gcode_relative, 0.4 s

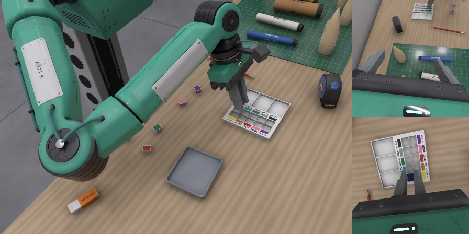R 552 -124 40, 31 -1 -95, -3 -100 0, 15. L 590 263 200, 18 -73 -66, -97 -2 -23, 110. Camera 748 -602 561, -43 51 -74, 83 55 -10

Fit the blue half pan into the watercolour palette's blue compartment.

T1 G91 G1 X-3.2 Y0.2 Z-4.9 A0.0 B0.0 C0.0 S10.2
